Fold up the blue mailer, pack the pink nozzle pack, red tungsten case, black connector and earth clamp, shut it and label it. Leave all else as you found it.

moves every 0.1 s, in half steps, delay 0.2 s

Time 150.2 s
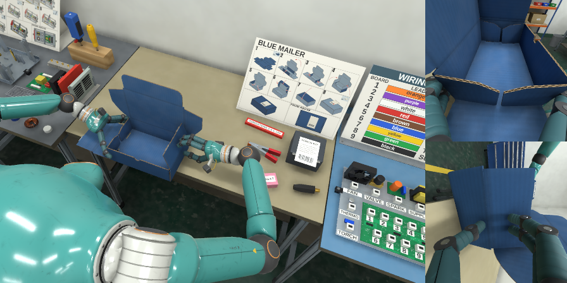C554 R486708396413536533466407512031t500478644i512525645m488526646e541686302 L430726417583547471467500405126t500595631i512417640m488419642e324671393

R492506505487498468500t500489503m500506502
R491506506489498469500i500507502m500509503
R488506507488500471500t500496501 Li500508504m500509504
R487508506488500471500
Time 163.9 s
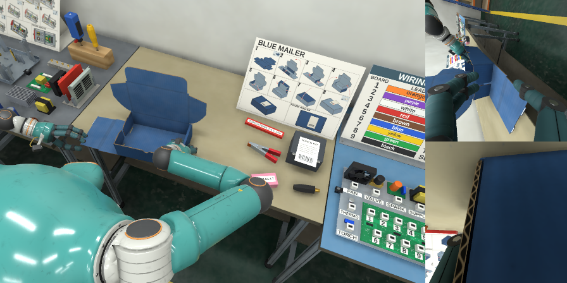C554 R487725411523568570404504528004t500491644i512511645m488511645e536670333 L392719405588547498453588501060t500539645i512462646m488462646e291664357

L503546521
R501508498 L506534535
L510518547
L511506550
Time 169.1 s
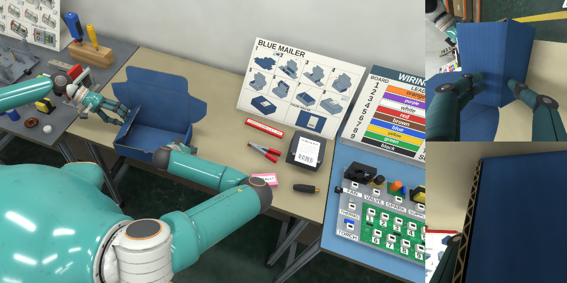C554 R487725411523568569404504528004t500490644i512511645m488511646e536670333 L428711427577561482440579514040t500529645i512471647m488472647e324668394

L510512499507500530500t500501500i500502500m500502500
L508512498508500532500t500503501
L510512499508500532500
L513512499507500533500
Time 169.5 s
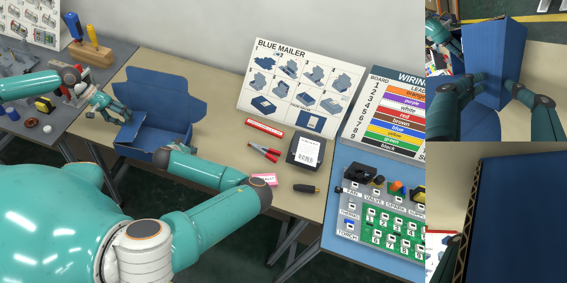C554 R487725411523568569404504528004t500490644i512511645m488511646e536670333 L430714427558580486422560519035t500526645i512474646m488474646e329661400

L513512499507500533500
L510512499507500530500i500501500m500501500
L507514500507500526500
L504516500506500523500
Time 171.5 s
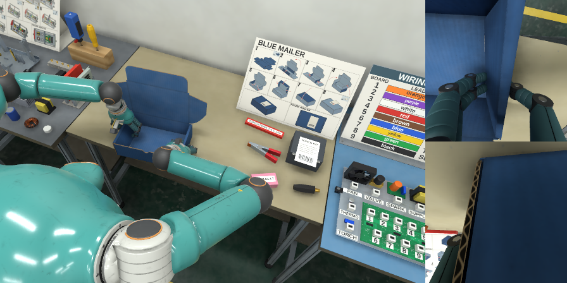C554 R487725411523568569404504528004t500490644i512511645m488511646e536670333 L431727426507598517403503524023t500518644i512478646m488479646e352656409

L490504501527498499500i500513497
R503508499503500499500 L490504501522498500500t500491497i500514497m500511497
R503504499500500500500 L492504502512498500500t500490496i500515496m500511496
R506502499497500501500 Lt500489495m500511496
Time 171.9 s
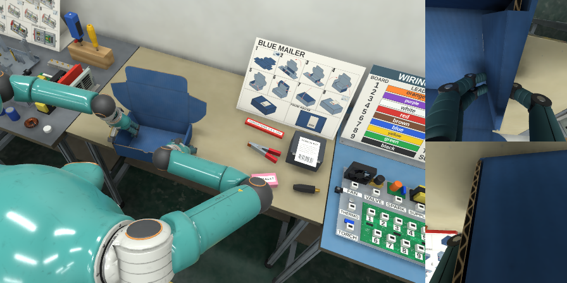C554 R487725411523568570404504528004t500490644i512511645m488511646e536670333 L431726426510593536403501524021t500517644i512478646m488480646e351657409

R506500499494500501500 Lt500488495i500516496m500512496
R504498500494500501500
Lt500487494i500516495m500513495
Lt500486493i500517495
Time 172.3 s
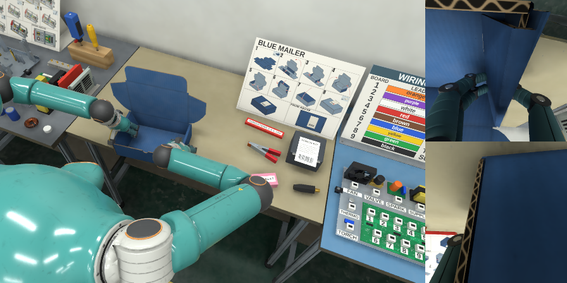C554 R486725411522571567404504527004t500491644i512512645m488511646e536669334 L430726426510592539403501523021t500517644i512478645m488481646e351657409

Rt500522488i500482492m500480490
Lt500484493i500518495m500514495
hold
L494500501t500482492i500519494m500515495
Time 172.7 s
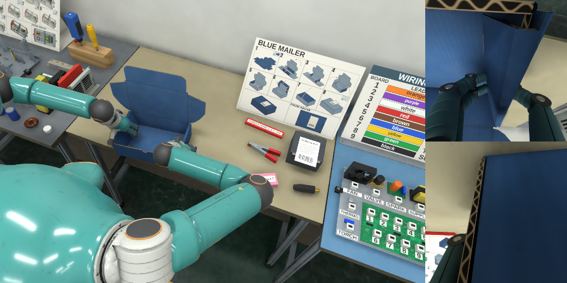C554 R486725411521571567404504527003t500491644i512512645m488512646e536669333 L430726426510592539403501523020t500517644i512479645m488481646e351657409

L494496501
L494496501t500481491i500519493m500515494
L494498501502500501500
L497500501t500479490i500520493m500517493
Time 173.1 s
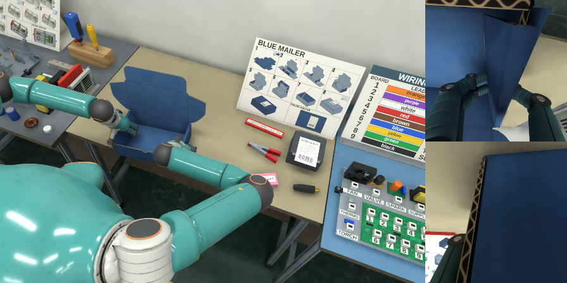C554 R486725411521571567404503527004t500491644i512512646m488511645e536669333 L430726426510592539403501523017t500516644i512481645m488483646e351657409

hold
L500504500
L501508498t500483492i500514496m500514495
Li500514495
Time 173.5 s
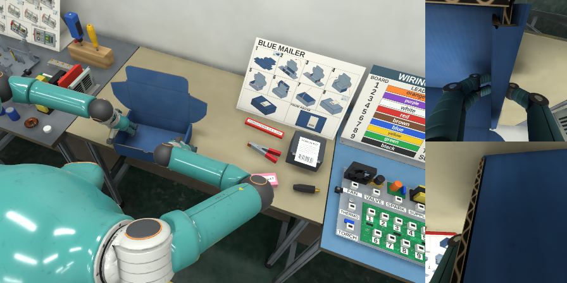C554 R487725411522571567404504527004t500491644i512512645m488511645e536669333 L430726426509591540403500523004t500510642i512489643m488489643e350657409

hold
L500500500t500481490i500516494m500515494
hold
hold
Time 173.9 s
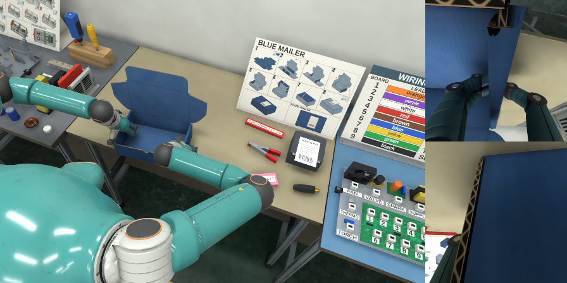C554 R487725411522571567404504527003t500491644i512511645m488511645e536669333 L430727426510591540403500523004t500510643i512489644m488489645e350657409

R500494500 L500494500
R500484500 L500486500
R500484500 L500484500
hold
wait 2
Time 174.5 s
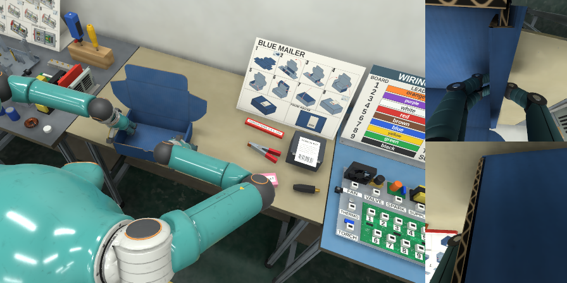C554 R487723411522571567404504528003t500491644i512511645m488511645e537667333 L430724426510591540403500523004t500510643i512489644m488489645e350656409

B505499500
B517498500
B533497500
B546496500
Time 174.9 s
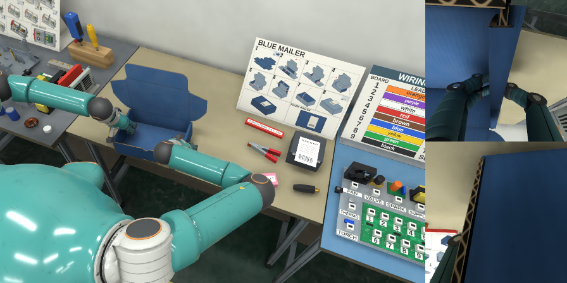C554 R489722414522571567404504528003t500491644i512511645m488511645e538667336 L431723429510591540403500523004t500510643i512489644m488489645e352656411

B554495500
B558494499
B556494499
B549495500
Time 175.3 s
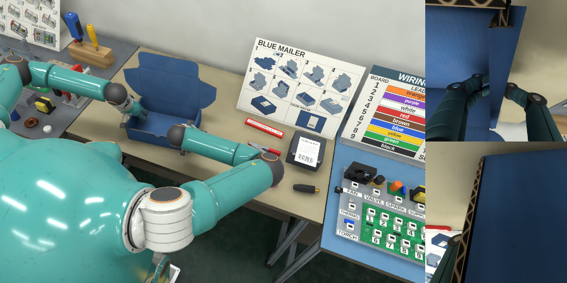C554 R499723434522571567404504528003t500491644i512511645m488511645e548667356 L441724449510591540403500523004t500510643i512489644m488489645e362656431

Ri500482491m500481491 Li500516493 B538496500
B523498500
B508499500
hold
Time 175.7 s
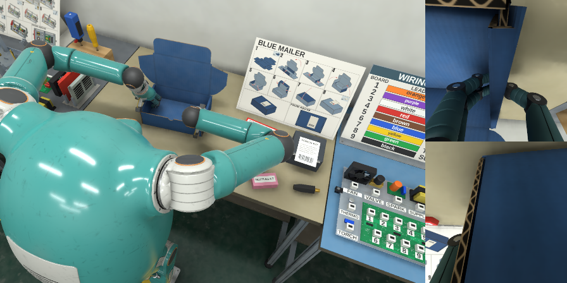C554 R507723450522572566404504528003t500491644i512511645m488511645e556667371 L450725465510592539403500523004t500510643i512489644m488489645e370656447

hold
hold
hold
hold
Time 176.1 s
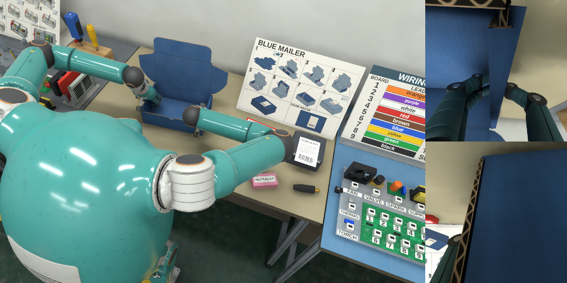C554 R507723449522571567404504528003t500491644i512511645m488511645e556667371 L449724464510591540403500523004t500510643i512489644m488489645e370656446

hold
R501500498 L502500501
R508502503500508500500 L512502518500508500500
R516504505500514500500 L524502532500514500500
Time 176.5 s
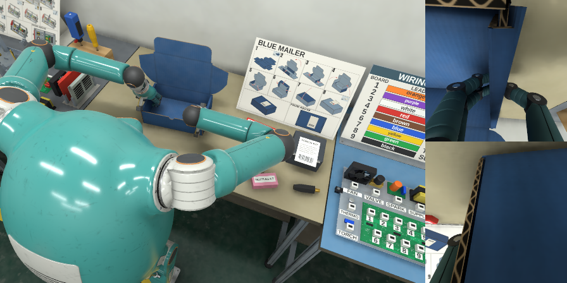C554 R507723449522571567404504528003t500491644i512511645m488511645e556667371 L449724464510591540403500523004t500510643i512489644m488489645e370656447

R520502506500518500500 L530502538500516500500
R518504505500516500500 L529504536500516500500
R511508502500510500500 L518508524500510500500
R504512500 L506512509
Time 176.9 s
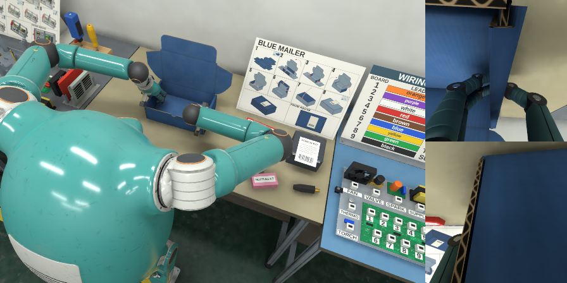C554 R511724450530571564408504539003t500491644i512511645m488511645e555669372 L456725472514592538406500535004t500510643i512489644m488489645e373655447

R500510500 L500510500
Li500517492m500515493
R500500500
hold
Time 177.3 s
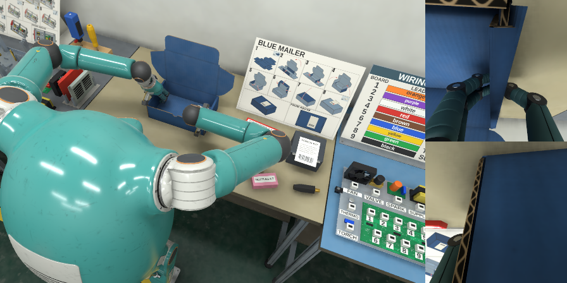C554 R511725450530571563408504540003t500491644i512511645m488511645e554670372 L456727473515591538406501535003t500510643i512490644m488489645e374656447

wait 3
L498498499
hold
hold
L499500502
hold
Rt500518491i500485493m500485494 L498500499508500498500t500485493i500513494m500512495
Rt500515492i500487494m500488495 L498502499519500496500t500488495i500511495m500509497
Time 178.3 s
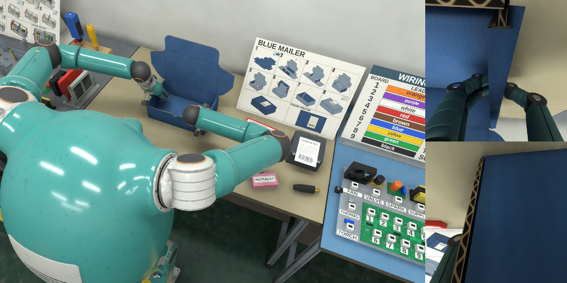C554 R511725450530571564408504539003t500491644i512511645m488511645e554670372 L456727472515591538406501535003t500510643i512489644m488489645e374656447

Rt500512494i500489495m500490496 L498504496528498494500t500490496i500509496m500508497
Rt500511495m500490496 L498502496530496493500t500492497i500509497m500507498
Rt500510496i500490496m500491497 L498502496532496492500i500508498m500506498
Rt500509496i500491496 L499502497532498492500t500493497i500507498
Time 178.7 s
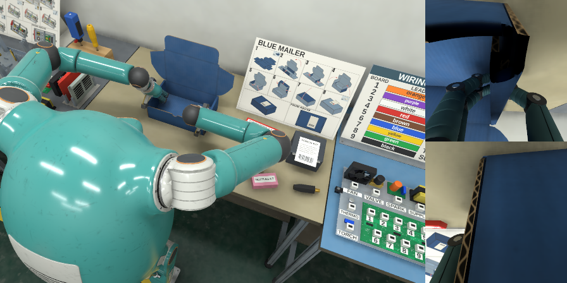C554 R511725450530571564408504540004t500491644i512512645m488512646e554670372 L456727472517584551406499534004t500511644i512489644m488489645e372660446

Rt500508496m500492497 L499506497528498494500i500506498m500505498
L498508499519498496500t500494497
Ri500492496 L498510499513500494500i500505498
Rt500507497i500492497 L498512499510500495500e500512496
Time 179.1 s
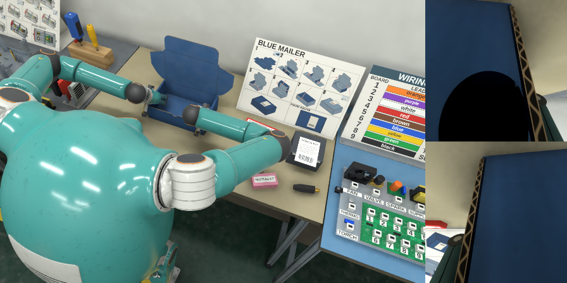C554 R511725450530571564408504540005t500490645i512512646m488512646e554670372 L456727472520571568405497532005t500511644i512489644m488488646e372665444

Rm500493498 L498516499512500496500t500493498i500506499
L498522499514500497500
L497524498512500496500t500492497i500504499
Lm500505498
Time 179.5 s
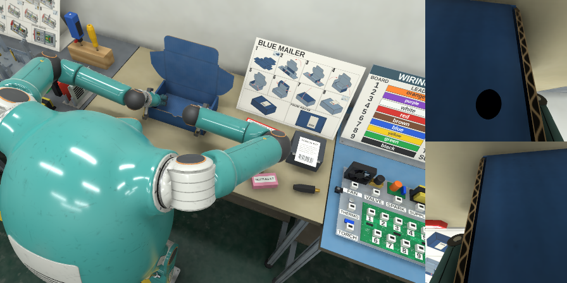C554 R511725450530571564408504540005t500490645i512512645m488512646e554670372 L456727472522566572405497532005t500512644i512489645m488489646e373666444

Li500504499
hold
L497522498514502497500
hold
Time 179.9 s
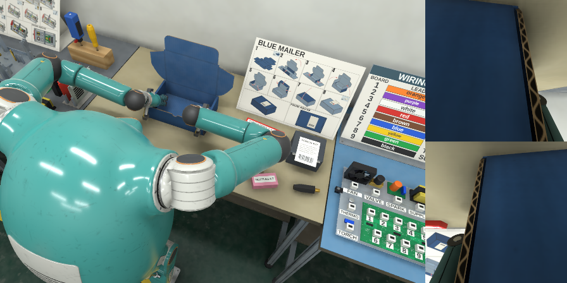C554 R511725450530571564408504540005t500490645i512512645m488512646e554670372 L456727472522566571405498531005t500511644i512489645m488489646e372666444

hold
R502498501499498502500t500504499i500496499m500496499 L496510500499502502500t500496498i500502499m500503499
R502496501497496505500t500501500i500499500m500499500 L497500501485504505500t500499500i500501500m500500501
R503496502487496508500t500498500i500501500m500501500 L498496503480504506500t500502500i500499500m500498500
R505496503478496512500t500497500i500503500m500503500 L498496503475504505500t500503500i500498500m500497500
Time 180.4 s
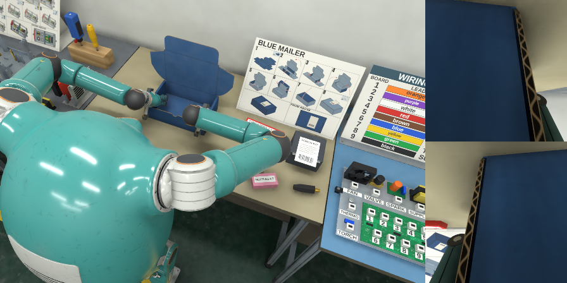C554 R511725450528572563408502538006t500490645i512513646m488513646e555670371 L456727472521572566406497533006t500512644i512488645m488488646e372664445

R504496505471496515500t500496500i500504500m500504500 L500496504472504506500t500504500i500497499m500496499
R502496504471498515500t500490500i500508500m500508500 L501496503470504507500t500509501i500492500m500492500
R498492496472498513500t500488500i500512500m500512500 L499492494471502508500t500511501i500488500m500489500
R494488487474500511500t500490500i500508500m500509500 L496488488475500510500i500490501m500492501
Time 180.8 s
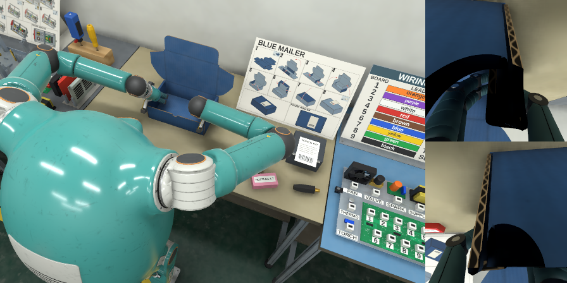C554 R511725450519585549407500536016t500485645i512518646m488517646e556664373 L455727472518585549406500535015t500516645i512484645m488484646e372658447

R495492490484500506500t500494500i500504500m500505500 L498492489484500506500i500495501
R498498496m500501500 L500498496t500503500
Lm500499500
L500500500
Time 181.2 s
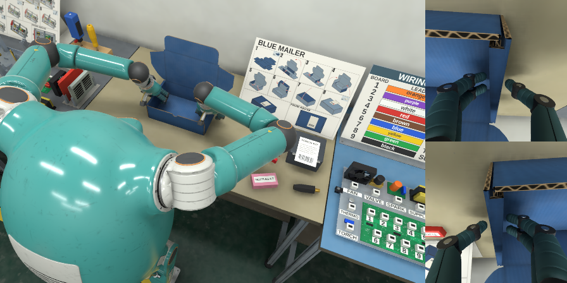C554 R510723448514591539406500535033t500475645i512525646m488526646e556661374 L455725470515591538406500535032t500525645i512475646m488476646e373655447

R500496500499502502500 L498498499499498497500
R499476502497516505500 L496480495497488491500
R499452502497530508500t500495500i500505500m500504500 L495462490494478484500e477484499
R499438502497534508500t500489500i500510500m500510500 L493452488492472478500e472482499
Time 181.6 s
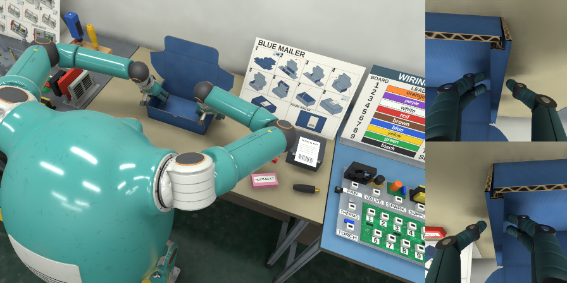C554 R511722448514592538407499537034t500474645i512525646m488526646e556661375 L455724470516591538406502534034t500526645i512475647m488475646e371655447

R499438502496536509500e494470517 L493452488491470477500e469486497
R502442501496536509500 L493454488491470477500
R506446499496536509500 L491454492491472477500
R514458490496536509500 L483460494491472477500
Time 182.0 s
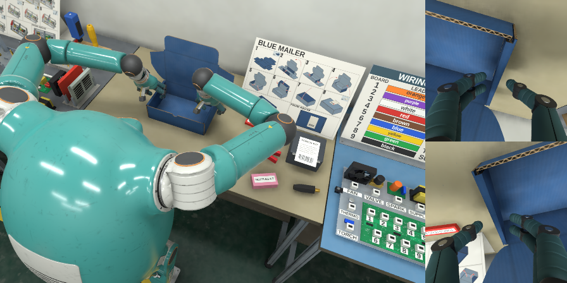C554 R510709448517593532420494560051t500465645i512534646m488534647e555655378 L454714468522590536403519513034t500526645i512475647m488475646e365651446

R521466485496536509500 L478462498492472478500
R530478479496536509500 L472468503492472478500
R536488473496536509500 L466472509491472477500
R545496467496536507500 L459476512491470477500
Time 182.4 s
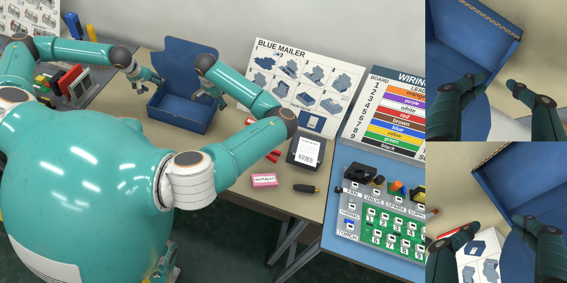C554 R514700446517595525439491579054t500464645i512535646m488535646e556652377 L450705467529588537407535491034t500526645i512475647m488475646e356649444

R547500464496536507500 L456478512491470477500
R550502463496536509500 L454480513492472478500
R550504463496536509500 L455480514492472478500
R550504463496536509500 L455480514491472477500
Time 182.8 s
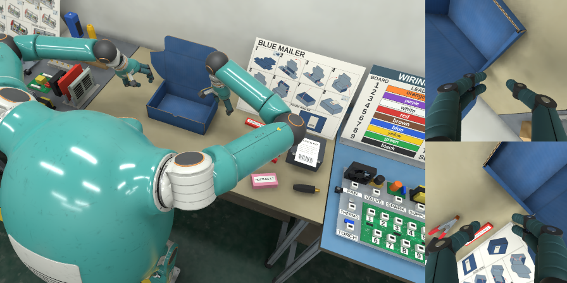C554 R524699438517597517464490593054t500464645i512535646m488535646e562652370 L441699469536585538419549468034t500526645i512475647m488475646e343647438

R550504463496534509500 L455480514491472477500
R551504462496534509500 L455478514492472478500
R551502462496536509500 L455478514492470478500
R550502463496536509500e521488456 L456480512491470477500
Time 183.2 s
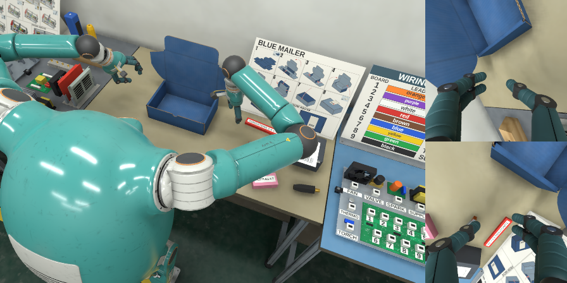C554 R535700430513599511490491599054t500464645i512535646m488535646e568652360 L431694473542581541437558449034t500526645i512475647m488475646e332643430

R550504463495536508500 L456480512491472477500
R552504464495536508500 L455480514494472477500
R552502464497536508500 L459480512494474480500
R550504463497536508500 L476488508496484488500
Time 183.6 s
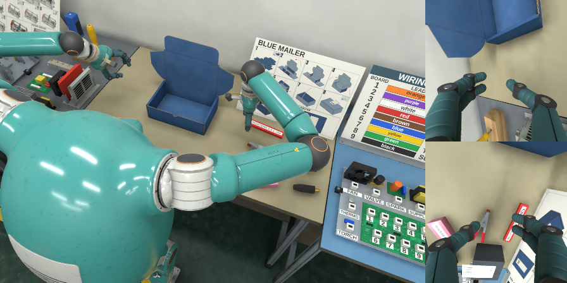C554 R545700422508600505518494598054t500464645i512535646m488535646e572650350 L421689476545576546461564434034t500526645i512475647m488475646e324636422

R547508464496534509500 L492496505498494496500
R542522468497530508500
R536540473497526505500
R521570483498516503500
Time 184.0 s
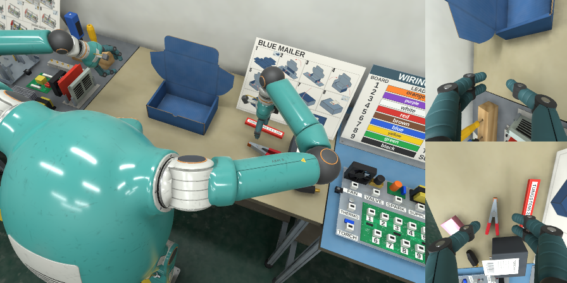C554 R556702414502600501543498590054t500464645i512535646m488535646e575649340 L417687477546574549473564428034t500526645i512475647m488475646e321634419

R508586491
R502560497 L500502500
R500520500
hold
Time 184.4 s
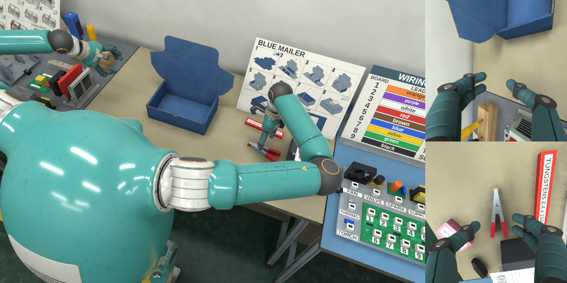C554 R560716411499600499552501586054t500464645i512535646m488535646e574655338 L417687477546574549473564428034t500526645i512475647m488475646e321634419

hold
hold
hold
R502514504
